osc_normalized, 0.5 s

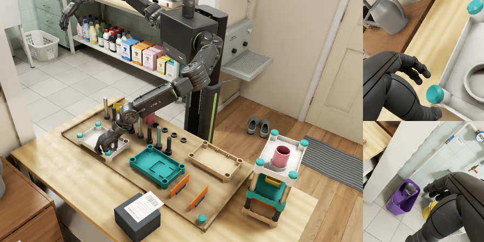R 501 -380 1181, 0 0 -100, 97 25 0, 81, tips 13 -10 103, 18 89 104, 3 90 105, -11 90 102, -24 88 86. L 669 280 909, 0 -1 -100, -97 26 0, 45, tips 13 -10 104, 24 -68 105, 5 -68 105, -9 -35 51, -19 -33 46. Base. Camera 1049 1180 1796, -52 -61 -61, -79 61 6

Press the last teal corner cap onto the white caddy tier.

[0.000, 0.000, 0.000, 0.000, 0.000, 0.000, -1.00, 0.000, 0.000, 0.000, 0.000, 0.000, 0.000, 0.000, 0.000, 0.000, 0.000, 0.000, 0.000, 0.000, 0.000, 0.000, -0.003, 0.003, 0.071, 0.014, -0.004, 0.001, -0.22, 0.000, 0.000, 0.000, -0.013, 0.002, 0.000, 0.000, 0.000, 0.000, 0.001, 0.005, 0.016, 0.004, 0.000, 0.014, 0.000, 0.000, 0.000]
